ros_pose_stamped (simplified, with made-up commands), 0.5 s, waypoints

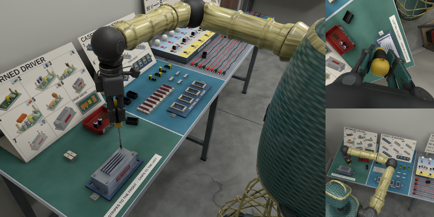R 615 175 213, -1 0 -100, -69 72 1, 31. Base. Camera 197 647 726, 37 -69 -62, -87 -49 3
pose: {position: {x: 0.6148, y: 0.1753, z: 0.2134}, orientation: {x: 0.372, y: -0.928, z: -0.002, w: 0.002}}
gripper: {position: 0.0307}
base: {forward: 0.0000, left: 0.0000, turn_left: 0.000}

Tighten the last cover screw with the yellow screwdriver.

pose: {position: {x: 0.6144, y: 0.1743, z: 0.2112}, orientation: {x: -0.140, y: -0.990, z: -0.001, w: 0.001}}
gripper: {position: 0.0255}
